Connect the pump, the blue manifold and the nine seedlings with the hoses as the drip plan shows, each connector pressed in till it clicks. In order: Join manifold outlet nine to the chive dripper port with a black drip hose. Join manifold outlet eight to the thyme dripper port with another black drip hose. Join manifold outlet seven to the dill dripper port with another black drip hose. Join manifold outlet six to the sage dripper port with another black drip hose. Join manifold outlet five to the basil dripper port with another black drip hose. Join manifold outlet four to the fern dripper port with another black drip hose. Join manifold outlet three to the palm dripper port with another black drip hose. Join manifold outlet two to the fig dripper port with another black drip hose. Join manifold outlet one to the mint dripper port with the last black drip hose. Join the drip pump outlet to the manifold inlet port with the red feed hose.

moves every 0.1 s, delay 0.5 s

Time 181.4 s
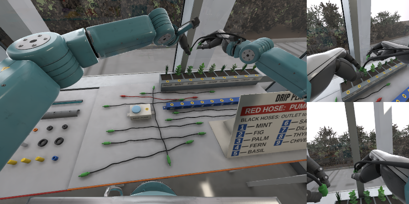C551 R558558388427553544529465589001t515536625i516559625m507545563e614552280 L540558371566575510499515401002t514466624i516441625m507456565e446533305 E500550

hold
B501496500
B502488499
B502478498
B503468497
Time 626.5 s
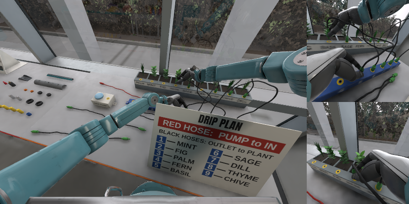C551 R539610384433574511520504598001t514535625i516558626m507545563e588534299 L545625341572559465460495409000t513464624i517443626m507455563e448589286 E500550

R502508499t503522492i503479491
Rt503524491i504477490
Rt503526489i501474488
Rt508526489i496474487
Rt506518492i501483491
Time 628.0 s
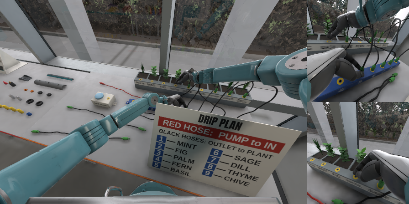C550 R538613384435575511520503598000t509547620i518545622m507545563e587537300 L545625341572560465460495409001t515465625i516443625m507455562e448589287 E500550

Rt506505498i503497499m500501498 Lt500491497i501508497
Rt506497501i502505503m500501497 Lt499504502i499496502m500502506
Rt505492502i501509504m500500499 Lt499500501i500499502m499502512
Rm500499503
Rm500499505 Lt500497500i501503500
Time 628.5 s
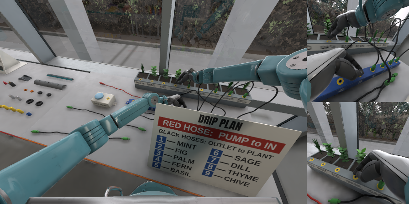C551 R538613384435575512521502598000t508547620i518544621m507545563e587537300 L545625341572560465460495409000t516459623i517449624m507455562e448589286 E500550

Rm500499505 Lt501496499i501506498
Rt502507498i501493497m500499504 Lt501485495i502516494m500500498
Rt503517494i502483492 Lt502481492i503520491m501500497
Rt503521491i503479489m500500499 Lt501490496i502510496m501500497
Rt503513495i504487494m500500497 Lt501498499i501502499m500500497
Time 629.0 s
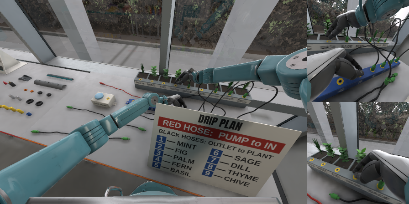C551 R538613384435575512520503598000t511542621i520551625m507545561e587537300 L545625341572560465460495409000t515460624i517446626m506457572e448589286 E500550

Rt503504499i503496499 Lm500500497
Rt503494502i500504502m500500497 Lt500498499i500502499m500500497
Rt501490503i495510504m500501499 Lt500498499m500500497
Ri497507502m500501501 Lm500500499
Rm500500503
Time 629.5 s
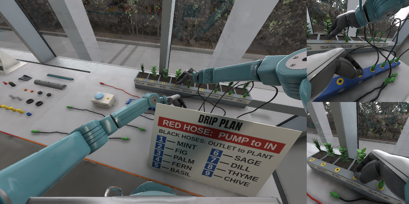C551 R538613384435575512520503598000t511543621i517550624m507544567e587537300 L545625341572560465460495409000t515458624i517449625m506457571e448589286 E500550

Rt502507498i501492497m500499504
Rt503517494i502482491m500499502
Rt504521492i503479489m500500499
Rt503513495i503487494m500500497
Rt504504499i503496499
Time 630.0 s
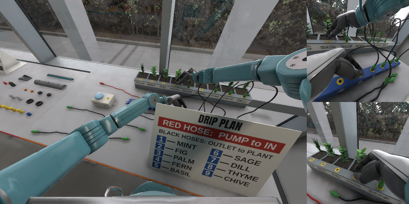C551 R538613384435575512520503598000t513540621i519553626m507545563e587537300 L545625341572560465460495409000t515460624i517448625m506456567e448589286 E500550

R501500500t503495501i500504501m500500497
R502489496i495509503m500501499 L499495500t500501499i500499500m500500502
R504478493500500500500t502493502i497506502m500501502 L499491500t500508500i499491501m500500504
R502482494m500500504 L499493500t500514501i499485501m500500506
Rt502507498i501491497 Lt500513501i499486500
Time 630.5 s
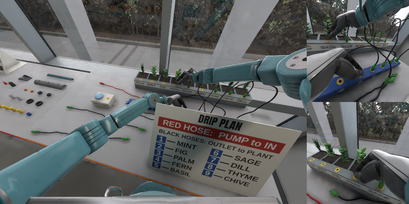C551 R538613384435575512520503598000t511544621i519549624m507544565e587537300 L545625341572560465460495409000t515460624i517448625m506456568e448589286 E500550

R500501500t500497502i499498501m499499509 Li499491500
hold
Rt500496502 Lt500501500
Rt500500501i499499500
R500500500t501499500i499501500m500500501
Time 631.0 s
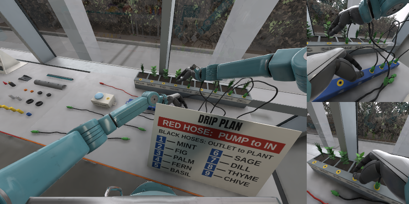C550 R539607383435575512521502598000t514539622i519554626m507544565e590532298 L545623341572560465460495409002t515466624i516441626m506457571e446589287 E500550

R499490496500500499500t501495500i498509500 L499496500t501499500
R497475491501500498500t501495500 L497489499499499499500
R493465483503502495500t501497501i499507499 L489478498497496497500t500499500
R488464475506504492500 L480470497494493495500
R485474471509505490500i499501500 L471468495491491492500
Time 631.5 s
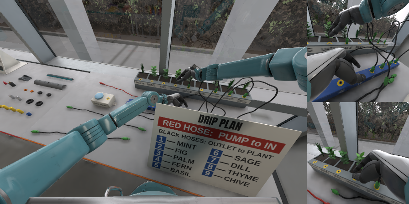C551 R539607382435575512521503598000t514537624i518552626m506543574e590532298 L545623341572560465460495409015t515474624i515432626m506456574e446589287 E500550

R485488472511506489500 L465470494489490491500
R487494476511508488500 L461475494488490491500
R490492480510509487500 L459479495488489492500
R495485484507508486500 L459484496489489493500
R500478488504508484500 L459490496490490495500
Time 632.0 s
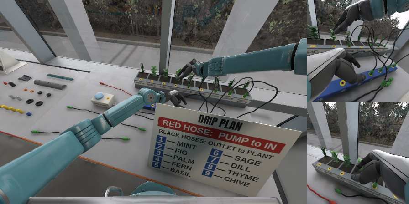C551 R536595376441579517524497597004t515533624i516560625m506543574e598524293 L540614340576555467465492407014t515474624i515432626m506456574e439589287 E500550

R506471493501507482500 L460497497492490497500e468501483
R510466497499507482500 L460503499494490499500
R514461500497506482500 L462507500495491501500
R516458503495505482500 L465511500496492502500
R517458505493504482500e486466490 L467512500497493503500
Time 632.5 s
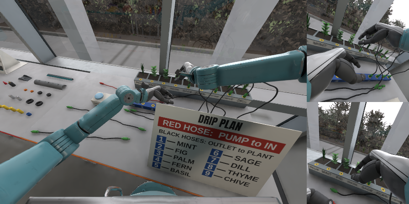C551 R532588364464585539533473590004t515533625i515560626m506543574e599525292 L520601338589537474482477404014t515473624i515432626m506456574e420594278 E500550

R516460505493503482500 L467512501498493504500
R514463504492502482500 L469511501499493505500
R513466504491502483500 L471510500500493505500
R512470504491501484500 L473508500502494506500
R510475502491499484500 L475507501503495507500
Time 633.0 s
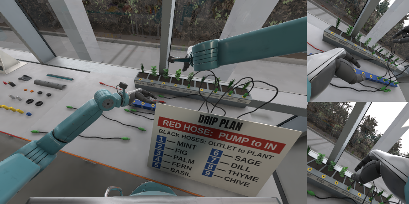C551 R538570363497592539533464587004t515533625i515560626m506543574e593509290 L500602338593534487499466406014t515473624i515432626m506456574e405594269 E500550

R508479501490498484500e483488497 L477506500503495507500
R507482501489497484500 L479505500504495507500
R505485501489496485500 L480504500505496508500
R504489500488496486500 L482502500506497509500
R503491500488495486500 L484501500506497509500
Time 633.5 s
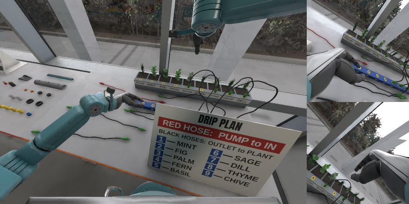C551 R547551365528593524525469591004t515533625i515560626m506543574e585497287 L483608339591542498514466407014t515473624i515432626m506456574e396593261 E500550

R502493500488494486500 L485501500507497508500
R502494499489494486500 L485502499507497508500
R502495499490495486500 L486501499506496507500
R501496499493496489500 L491500499504497505500
hold
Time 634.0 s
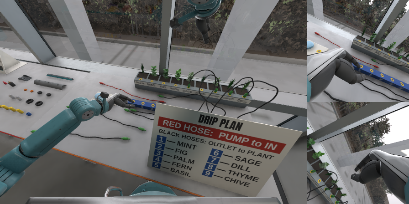C551 R552541364551585508513483598004t515533625i515560626m506543574e577493286 L472611339584554509525477406014t515473624i515432626m506456574e391591256 E500550

R501500500
hold
hold
B500500499
B500502492
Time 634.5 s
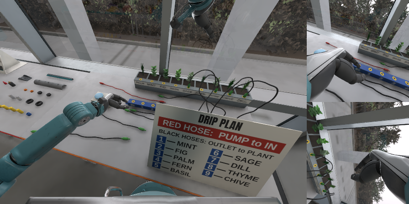C551 R553538363570571499501500600004t515533625i515560626m506543574e570493288 L464611339575563520533491406014t515473624i515432626m506456574e389591252 E500550

B500505480
B499509468
B499512457
B499514448
B499516440
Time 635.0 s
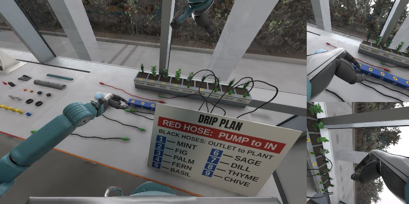C551 R553537363571571499501500600004t515533625i515560626m506543574e570493288 L464612339575563521533492406014t515473624i515432626m506456574e389591251 E500550

B499518433
B500520428
B500520426
B499520426
B499520427
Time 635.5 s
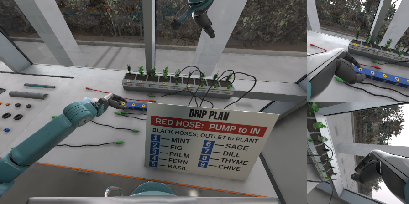C551 R553537363571571499501500600004t515533625i515560626m506543574e569493290 L464612339575563520533492406014t515473624i515432626m506456574e389591249 E500550

L500500500 B499519431
B499517437
B500515444
B500512453
B499510464
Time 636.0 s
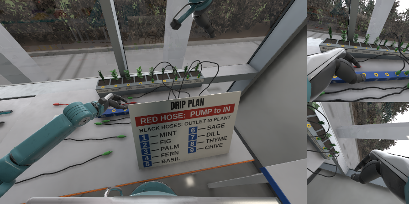C551 R553538363571571499501500600004t515533625i515560626m506543574e569493290 L464612339575563520533492406014t515473624i515432626m506456574e389591248 E500550

B499507475
B500503487
hold
hold
hold
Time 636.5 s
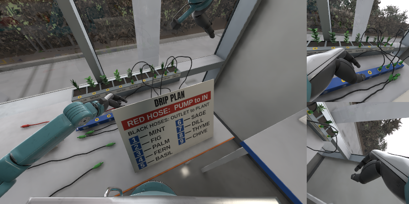C551 R553538363571571499501500600004t515533625i515560626m506543574e570493289 L464612339575563520533492406014t515473624i515432626m506456574e389591250 E500550

hold
hold
hold
L512504502497500502500t500499500i500501500
L523509504494500504500
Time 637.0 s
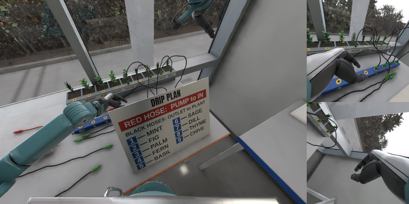C551 R553537363571571499501500600004t515533625i515560626m506543574e570493288 L464612339575563520533492406014t515473624i515432626m506456574e389591252 E500550

L529511506493501506500
L530511506492501506500
L530510505492500506500
L529511505493500506500
L528512506494500505500
L527514507495500503500
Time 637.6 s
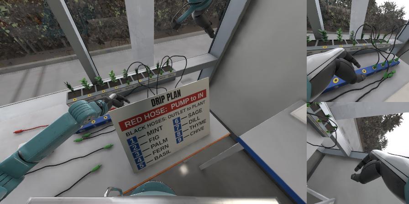C551 R553537363571571499501500600004t515533625i515560626m506543574e570493288 L469614340573566518533489406013t515473624i515433626m506456574e393594255 E500550

L526515508e524503513
L524516508e521502510
L520514507500500501500e518503506
L516511505
L509506503
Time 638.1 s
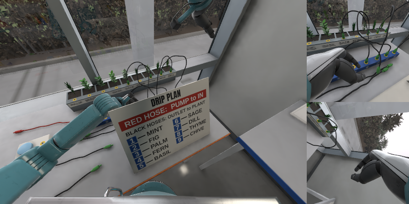C551 R553537363571571499501500600004t515533625i515560626m506543574e570493288 L484620343566575508534480408013t515473624i515433626m506456574e409598267 E500550

hold
hold
hold
hold
L508503503
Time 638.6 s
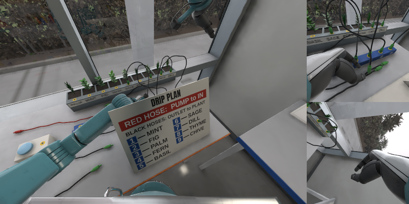C551 R553537363571571499501500600004t515533625i515560626m506543574e570493288 L496628346564576505534478409013t515473624i515433626m506456574e420599272 E500550

L515505506
L518504507
L515502507
L509501504
hold
hold
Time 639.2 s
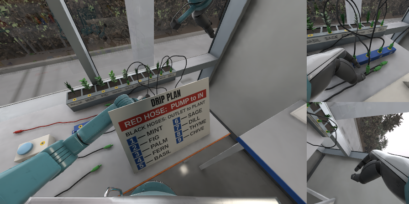C551 R553537363571571499501500600004t515533625i515560626m506543574e570493288 L498629347564576506534478409013t515473624i515433626m506456574e422599272 E500550

hold
L501500502497500500500
L501501503495500500500
Lm500500501
Li500499500
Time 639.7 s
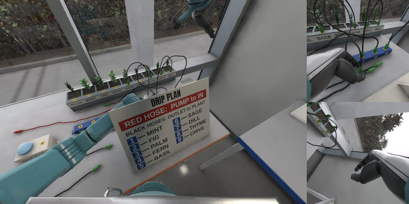C551 R553537363571571499501500600004t515533625i515560626m506543574e570493288 L504630349564576506534478409012t515473624i515433626m506457574e428599274 E500550

hold
Lm499499501
hold
Lt500495500i500505500
hold
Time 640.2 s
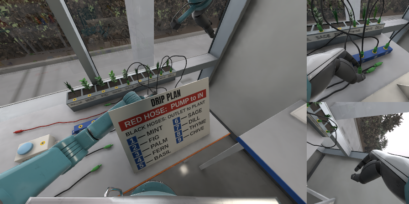C550 R553537363571571499501500600004t515533625i515560626m506543574e570493288 L504630350564577503535474410012t515473624i515433626m507457574e429598276 E500550

Li500505500
Lt500496500i500506500
Lt500496500i500506500
Lt500496500i501506500
Lt500499500i501503499
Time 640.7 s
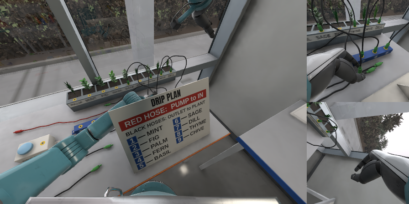C550 R553537363571571499501500600004t515533625i515560626m506543574e570493288 L504630350564577503535474410009t515471624i515435626m506457574e429598276 E500550

Lt500495498i501507497m500499499
Lt501491497i501510496m501500497
Lt501490497
Lt501490497m500500497
Lt501491498i501508498m500500497
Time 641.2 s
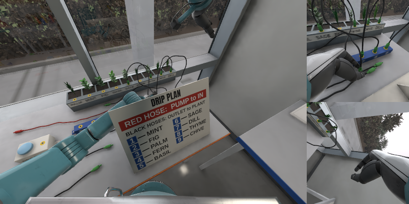C550 R553537363571571499501500600004t515533625i515560626m506543574e570493288 L504630350564577503535474410003t515467625i516441627m506457574e429598276 E500550

Lt501493498i501506498m500500497
Lm500500497
Lm500500497
Lt501495499i501504499m500499498
hold
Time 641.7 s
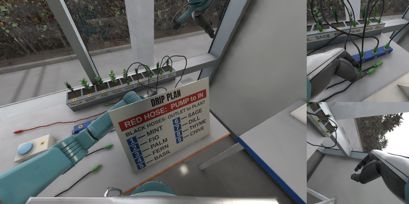C551 R553537363571571499501500600004t515533625i515560626m506543574e570493288 L504630350564577503535474410002t515466624i516443625m506457570e429598276 E500550

Lm500499501
L496498498i501506498m500500501
L488494494t501494498
L483490492
L482486492m500500499
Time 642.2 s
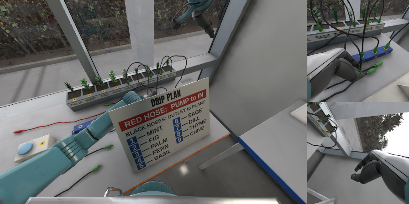C551 R553537363571571499501500600004t515533625i515560626m506543574e570493288 L504630350564576502534474410002t515467624i516442626m507456566e429598276 E500550

L483483494
L483482495e481493501
L484483495e482493501
L486485496
L490489498
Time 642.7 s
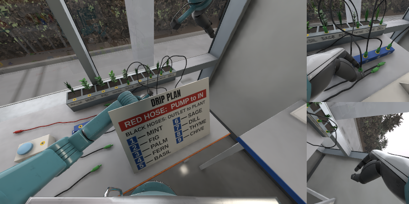C551 R553537363571571499501500600004t515533625i515560626m506543574e570493288 L499627348564576503534474410002t515466624i516442626m507456567e425599274 E500550

L495495499
hold
L500500500
hold
hold
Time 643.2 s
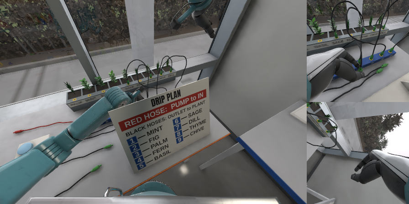C551 R553537363571571499501500600004t515533625i515560626m506543574e570493288 L491618345564576503534474410002t515466624i516442626m507456566e416596274 E500550

hold
L499498501
L491486503
Re503503502 L482473505500500501500
L475463506500501501500
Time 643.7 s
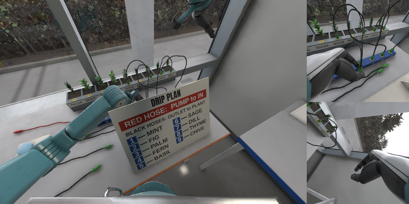C551 R553537363571571499501500600004t515533625i515560626m506543574e570493288 L490618345564576502534474410002t515466624i516442626m507456566e415596274 E500550

R500500500500499501500e506505503 L471457506501501501500
L468455506501501502500
R501500500499498501500 L467455506501501503500
R501500500499497502500 L467456505502501503500i500505499
R500499500499497503500 L466457503503501504500
R500499500499496504500 L463458501505502505500
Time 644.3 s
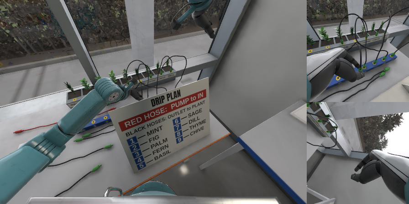C551 R553538363571571499501500600004t515533625i515560626m506543574e571494288 L484608347564577502534475410002t515466624i516442626m507456566e411592276 E500550

R500499500499494505500 L461461498507502506500i501506498
R501499499498492507500 L458466493509502508500
R502499499497490508500 L456471488511503511500
R502499500497490509500 L455474485511502513500e465480475
R501499500497491509500 L455476483511502513500
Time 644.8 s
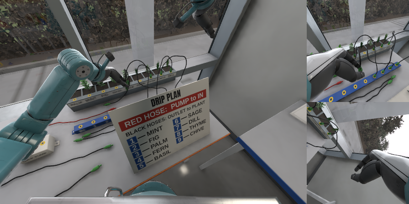C551 R553538363568573501497501600004t515533625i515560626m506543574e574495288 L466584349560580504534480408002t516466624i516441626m507456566e401580281 E500550

R501499500497492507500 L454477483509501514500
R501499500498493506500 L454477482507500514500
R500499500499495505500 L455477481506499514500
R501500500499496503500 L455478481504498514500
R500499500 L455477481502498514500
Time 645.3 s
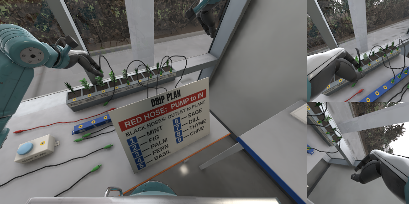C551 R554537364558581508482504598004t515533625i515560626m506543574e583496286 L443567346546587517532502405002t516466624i516441626m507456566e385570273 E500550

L455477480500497514500
R500499500500501500500 L456477480499496514500
R500499500501503498500 L456476480497496513500e491470470
R499500500501505496500 L457474481495496512500
R499501500502506495500 L458474482493496512500i501507498e498484493
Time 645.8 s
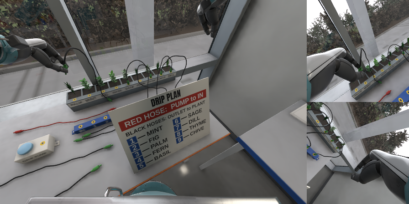C551 R553537364548587511470504595004t515533625i515560626m506543574e590498285 L418555337523593529529522407002t516466624i516441626m507456566e371557256 E500550

R499501500502507494500 L461474484491496511500t501493498i501508498m500500499e502501515
R499501500502508493500 L466476486490496509500t501491498i501509498m500499498
R498501501502508492500 L471478488489496508500t501490497i501510497
R499502501502508492500 L475481489489497507500t502488497i502512496m500499498
R500502500503508493500 L478482490489498506500t502488496e505488519
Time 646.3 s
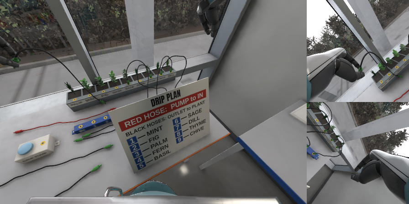C551 R553537364551586510473504596004t515533625i515560626m506543574e588497285 L393542327498596527528527408002t516466624i516441626m507456566e364541240 E500550

R499502500503508493500 L476483490489498506500e501479505
R499501500502508493500 L469485487490498506500
R499501500502507494500e489500502 L464490484492498505500e497484486
R499501500501505496500 L465496485495499504500t501490497i502511496e496490480
L472500487497499503500t501489497i502512496
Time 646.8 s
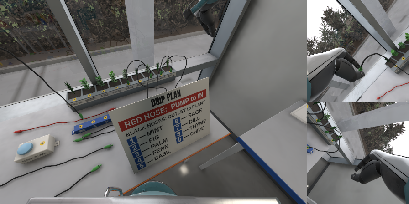C551 R553537364562578505487503599004t515533625i515560626m506543574e580495287 L375530318481598510531515406002t516466624i516442626m507455564e367541251 E500550

L485502493m500500499
Lt501488496
Lt501492497i501508497
Lt501495498i501505498m500501501
Lm500501502
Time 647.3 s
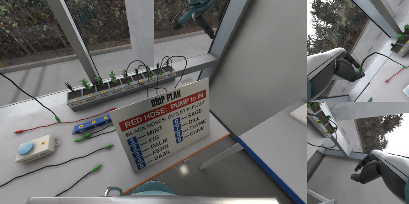C551 R553538364570571500500500600004t515533625i515560626m506543574e573496290 L358524311473596493533503405002t516465624i516442626m507455563e366533248 E500550

L500500500
Li500506499m500500502
hold
hold
Lt499498500i500504498
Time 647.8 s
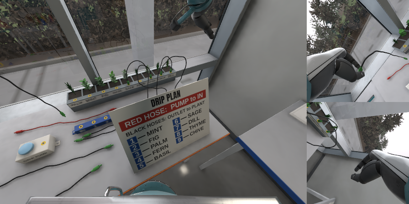C551 R553538364571571499501500600004t515533625i515560626m506543574e572496290 L354525309471595492533502406002t516466624i516442626m507455563e366533246 E500550

Lt499498500i501503498
Lt499504502i500499501m499501509
Lt499500502i500500502
Lt499499501
Lt500496500i500503500
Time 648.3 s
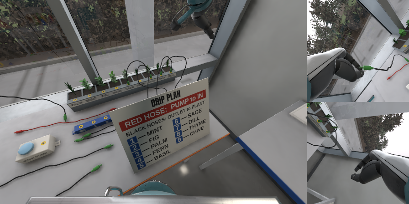C551 R553538364571571499501500600004t515533625i515560626m506543574e572496290 L354525309471595492533502406000t517462622i516447625m507455565e366533246 E500550

Lt500494500
Lt501496499i501506498
Lt501492497i502510497m500500497
Lt500496498i501506498
Lm501500497
